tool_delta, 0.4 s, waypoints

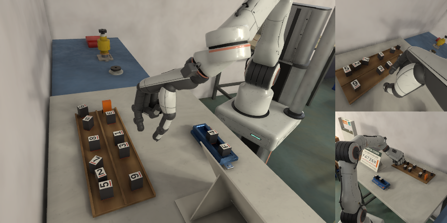R -23 367 470, -15 97 -19, -80 0 60, 18, tips 21 38 177, 21 95 178, 9 61 105, -14 57 93, -31 56 85. Base. Camera 1316, 4 54 84, 100 -7 0

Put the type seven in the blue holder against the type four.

R603565550517525458499t500500500i500499500m500500500l500500500 B500500500
